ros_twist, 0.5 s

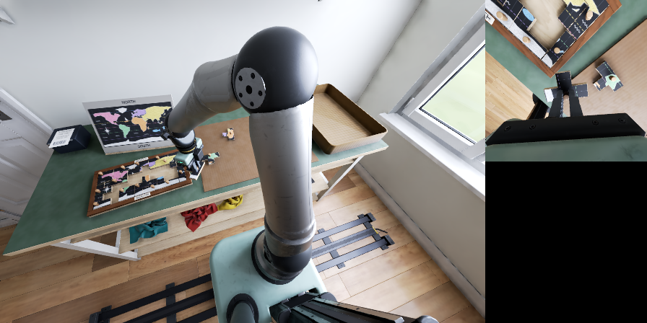R 415 198 88, 0 0 -100, 81 -59 0, 11. Base. Camera 3 128 631, 57 -18 -80, -30 -95 0

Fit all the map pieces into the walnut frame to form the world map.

twist: {linear: {x: 0.014, y: 0.237, z: -0.004}, angular: {x: 0.00, y: 0.00, z: 0.42}}
gripper: {position: 0.000}
cmd_vel: {linear: {x: 0.000, y: 0.000}, angular: {z: 0.000}}
